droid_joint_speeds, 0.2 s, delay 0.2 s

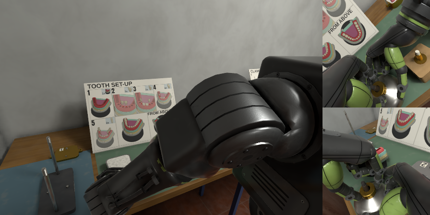R joints 38 22 -67 94 87 -44 12, 335 113 26, -59 53 -62, 67 75 0, 45, tips 17 6 125, 17 88 126, 6 44 68, -10 41 60, -22 40 55. L joints 23 36 -59 141 4 -105 69, 328 118 50, 0 0 -100, -100 -7 0, 16, tips 15 -25 124, 15 -67 126, 6 -45 62, -10 -43 56, -22 -42 51. Torso joints 472. Base. Camera -128 350 482, 89 -22 -41, -23 -97 4

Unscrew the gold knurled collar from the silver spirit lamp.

[0.00, 0.00, 0.00, 0.00, 0.00, 0.00, 0.00, 0.68, 0.000, 0.000, 0.000, 0.000, 0.000, 0.000, 0.000, 0.000, 0.000, 0.000, 0.000, 0.000, 0.000, 0.000, 0.000, 0.08, 0.51, 0.07, 0.05, 0.60, 0.94, -0.70, 0.72, 0.000, 0.034, 0.001, -0.001, -0.034, 0.001, 0.000, 0.001, 0.011, 0.001, 0.006, 0.011, -0.002, 0.005, 0.011, 0.000, 0.000, 0.000, 0.00]
